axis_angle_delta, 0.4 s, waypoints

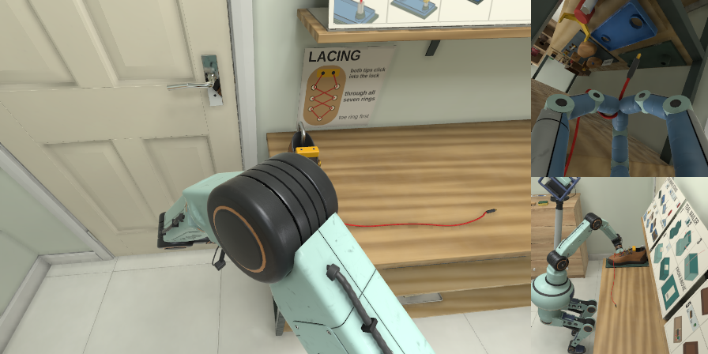R 450 185 709, 28 -76 -59, 94 35 -1, 0, tips 0 -8 134, 6 5 134, -5 4 133. Base. Head -5 46. Camera 91 204 1305, 70 -6 -72, -8 -100 0

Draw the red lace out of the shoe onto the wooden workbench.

position: 0.1 2.2 10.3; rotation: 0.95 0.30 0.08 14.7; thumb: 0.0 0.6 -0.4; index: -0.8 -0.6 -0.6; middle: 0.6 -0.4 -0.5
base: 0.0 0.0 0.0
head: -0.1 0.0
